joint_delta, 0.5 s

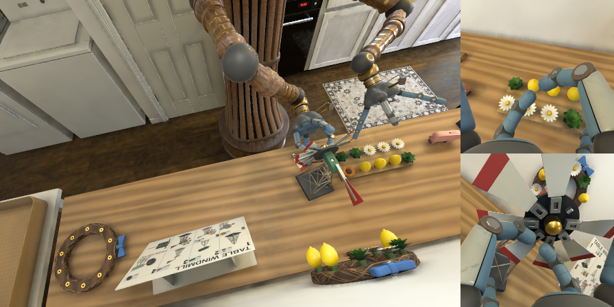R joints -3 96 -139 111 8 -106 -128, 725 68 1002, 100 -1 -4, -1 -100 0, 14, tips 0 -17 164, 142 0 160, 0 17 164, -140 0 163. L joints 84 68 -111 135 -5 -70 -145, 686 394 1008, 90 21 -39, 43 -62 65, 13, tips 0 16 163, 146 0 158, 0 -16 163, -146 0 158. Torso joints 332. Base. Camera 1042 -287 1754, -47 2 -88, 20 97 -9

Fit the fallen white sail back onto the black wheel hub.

R526500493520439529488499t500500500i504500498m500500499r495500496 L501499498498497502501501t500499500i500500500r500500500 T503 B500500500
